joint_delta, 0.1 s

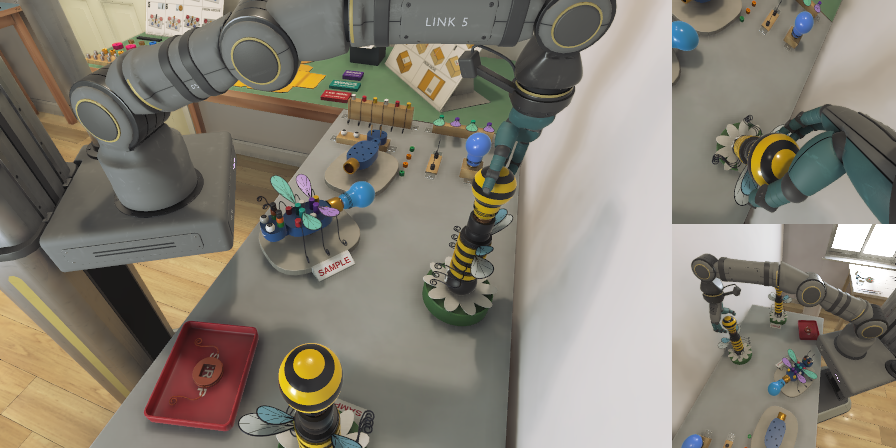R joints 26 59 12 29 -3 88 -63, 565 -195 271, -34 -32 -88, 64 60 -47, 66, tips 13 0 104, 20 79 106, 5 78 105. Torso joints 577. Base. Camera 286 -567 594, 11 71 -70, 99 -16 -2

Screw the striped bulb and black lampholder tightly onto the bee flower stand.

R493543541427471592128499t500500500i500501500m500501500 B500500500
